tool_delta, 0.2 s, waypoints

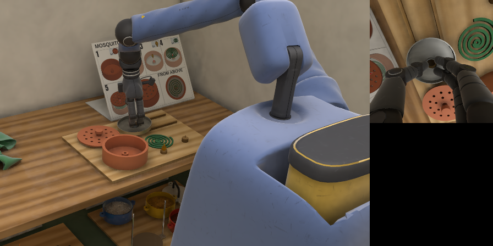R -112 862 1692, 9 99 7, 32 4 -95, 12, tips 0 -18 177, 15 16 178, -15 16 178. Base. Camera 912, 4 45 89, 100 -9 0

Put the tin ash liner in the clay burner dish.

R500500501500500500499t500502500i500498500m500498500 B500500500
